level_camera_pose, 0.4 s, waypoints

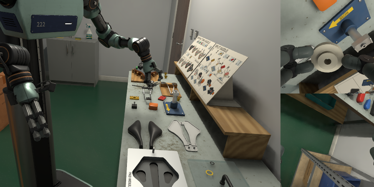R -251 350 504, 44 83 -35, 36 -52 -77, 126, tips 0 -75 146, 12 74 147, -12 74 147. L 129 384 1112, 47 89 -2, 61 -31 73, 36, tips 0 28 129, 12 -26 130, -12 -25 130. Base. Camera 557, 3 38 93, 100 -9 0
R437587376544583465536448423126t500500500i500500500m500500500 L532596528547589498561469573036t500500500i500500500m500500500 B500500500

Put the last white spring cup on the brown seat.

L532596528547588498561469573021t500497499i500503499m500503499 B497550533
